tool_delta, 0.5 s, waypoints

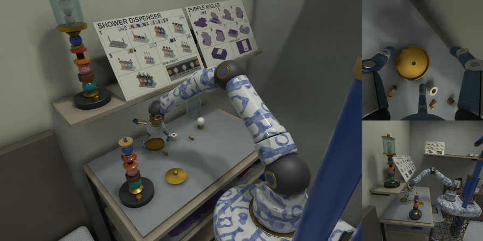R -167 671 913, -20 87 46, 62 -25 74, 124, tips 0 -70 147, 61 35 147, -60 35 147. Base. Camera 734, -3 54 84, 100 5 0

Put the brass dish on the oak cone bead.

R507504514500500500501t500500500i500500500m500500500 B500500500
